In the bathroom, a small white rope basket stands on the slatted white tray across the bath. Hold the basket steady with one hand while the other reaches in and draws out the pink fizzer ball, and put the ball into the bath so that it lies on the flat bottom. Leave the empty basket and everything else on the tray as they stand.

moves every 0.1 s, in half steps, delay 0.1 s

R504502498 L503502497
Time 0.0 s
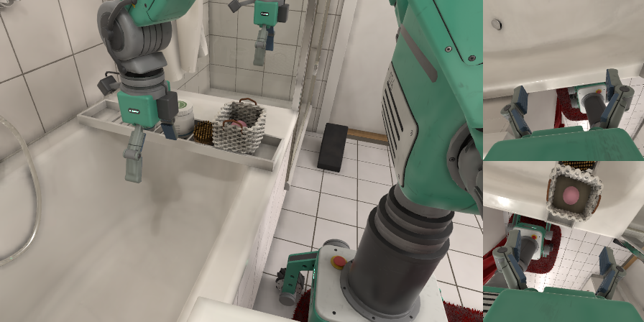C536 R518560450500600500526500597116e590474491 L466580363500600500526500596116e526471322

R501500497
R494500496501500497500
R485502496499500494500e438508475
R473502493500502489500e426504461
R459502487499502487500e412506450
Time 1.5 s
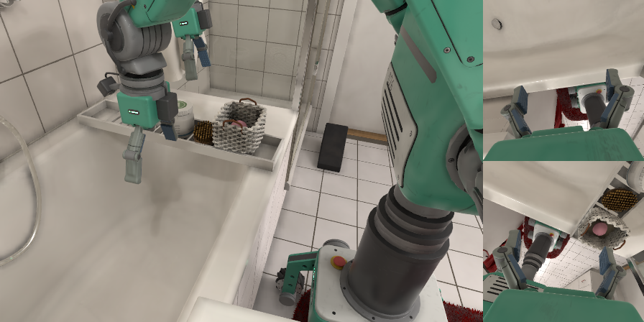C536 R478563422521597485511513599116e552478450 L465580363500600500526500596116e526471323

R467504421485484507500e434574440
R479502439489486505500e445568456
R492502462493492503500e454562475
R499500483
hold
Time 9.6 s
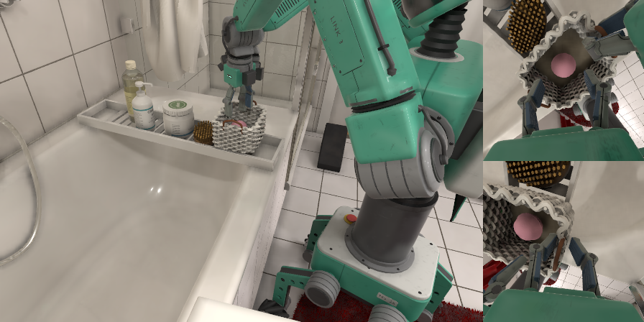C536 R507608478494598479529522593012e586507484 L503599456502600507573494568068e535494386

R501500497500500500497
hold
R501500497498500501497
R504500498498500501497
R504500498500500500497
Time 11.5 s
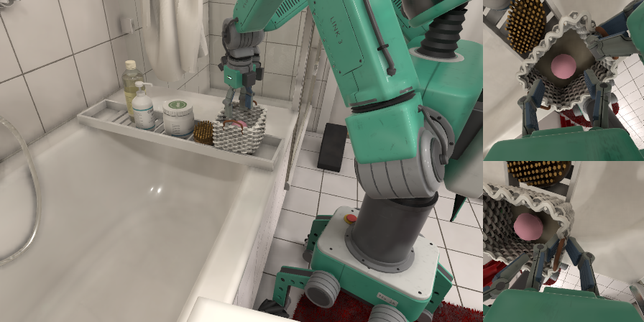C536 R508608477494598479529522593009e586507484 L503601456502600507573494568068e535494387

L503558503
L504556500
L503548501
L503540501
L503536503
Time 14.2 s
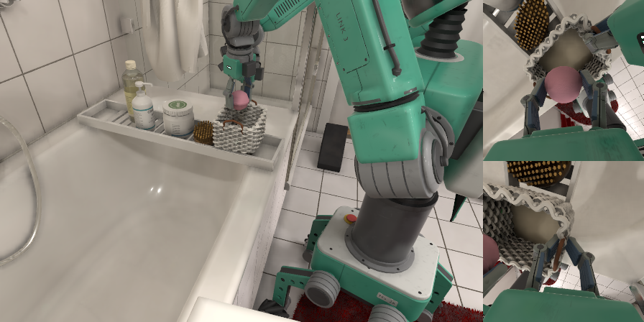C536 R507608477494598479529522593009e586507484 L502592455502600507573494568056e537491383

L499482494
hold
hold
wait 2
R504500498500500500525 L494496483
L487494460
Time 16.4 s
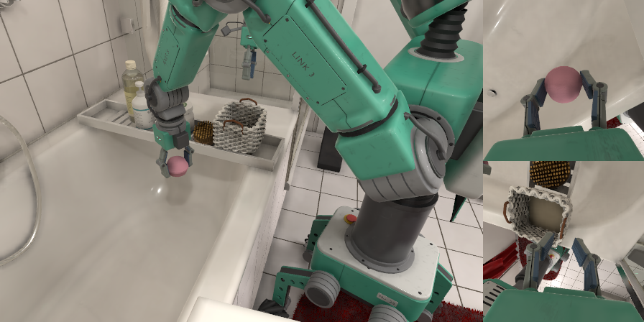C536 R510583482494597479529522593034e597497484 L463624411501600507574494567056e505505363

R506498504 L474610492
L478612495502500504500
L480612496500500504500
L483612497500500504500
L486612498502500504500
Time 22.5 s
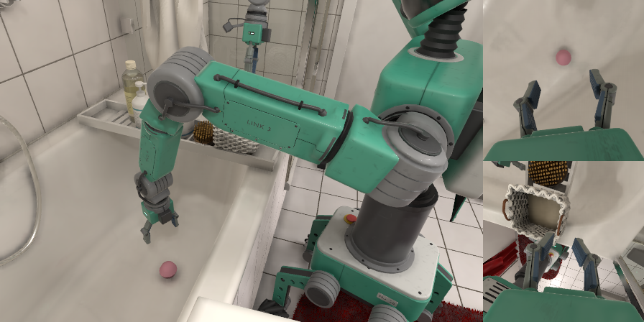C536 R511582483494597479529522593034e598496485 L448680408496599509574497567082e484549374

hold
hold
hold
hold
hold
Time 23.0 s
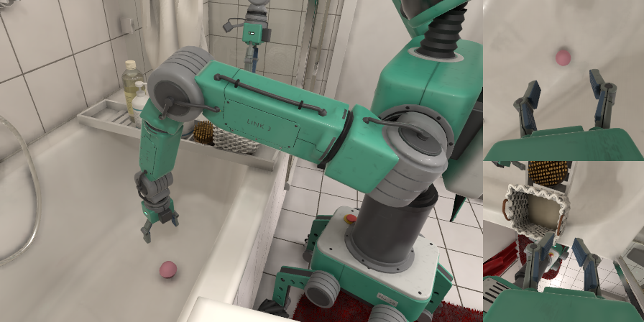C536 R511582483494597479529522593034e598496485 L448679409496599509574497567082e484549374

hold
hold
hold
hold
hold
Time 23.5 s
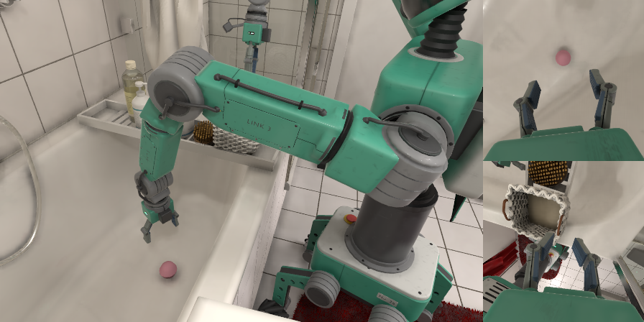C536 R511582483494597479529522593034e598496485 L448679409496599509574497567082e484549374

done
